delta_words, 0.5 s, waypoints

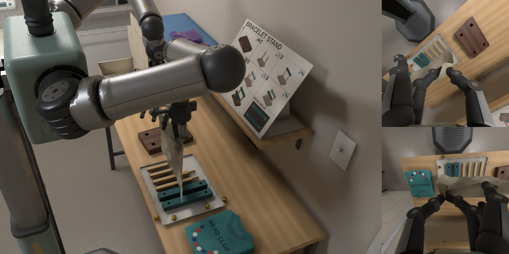R -15 748 899, -1 100 -2, -41 2 91, 0, tips 0 -10 144, 23 77 145, 0 8 146, -23 77 145. L -100 750 1101, -3 99 10, 33 -8 94, 0, tips 0 10 146, 23 -84 143, 0 -7 148, -23 -84 143. Base. Camera 1113, 2 61 79, 100 -3 0

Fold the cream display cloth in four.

R right 1 up 1t500505497i500501500m500492496r500501500 L right 0t500480490i500496497m500528484r500496497 B500500500
